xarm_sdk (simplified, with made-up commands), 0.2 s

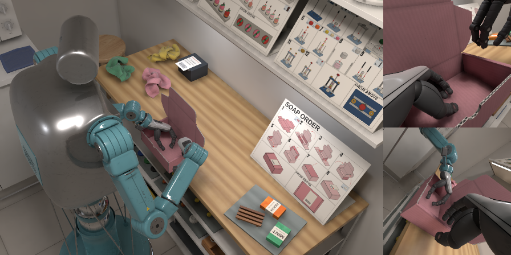R 381 -155 902, 24 14 -96, 24 95 20, 29, tips 16 25 124, 21 69 125, 4 69 125. L 380 -7 821, -7 -47 -88, -97 24 -6, 21, tips 15 -29 124, 21 -65 125, 4 -65 125. Base. Camera -255 -1020 2170, 42 56 -72, 81 -58 2
right.set_servo_cartesian([381.2, -154.6, 902.4, 168.5, 11.5, 163.7])
right.set_gripper_position(258)
right.move_thumb(15.7, 24.8, 124.2)
right.move_index(21.1, 68.7, 124.9)
right.move_middle(4.3, 69.3, 124.8)
left.set_servo_cartesian([379.9, -7.2, 821.3, -176.1, -28.3, -106.1])
left.set_gripper_position(190)
left.move_thumb(15.4, -28.7, 124.4)
left.move_index(21.2, -64.9, 125.0)
left.move_middle(4.1, -65.4, 124.9)
base.move(0.0, 0.0, 0.0)

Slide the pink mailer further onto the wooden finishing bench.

right.set_servo_cartesian([382.7, -166.4, 904.3, 166.3, 2.9, 159.4])
right.set_gripper_position(287)
right.move_thumb(15.0, 22.9, 124.3)
right.move_index(21.0, 70.3, 125.1)
right.move_middle(4.3, 69.9, 124.7)
left.set_servo_cartesian([377.8, -5.8, 810.0, -177.7, -28.1, -105.6])
left.set_gripper_position(252)
left.move_thumb(15.5, -28.5, 124.5)
left.move_index(20.4, -65.6, 125.1)
left.move_middle(2.2, -78.1, 129.4)
base.move(0.1, -0.1, 0.0)
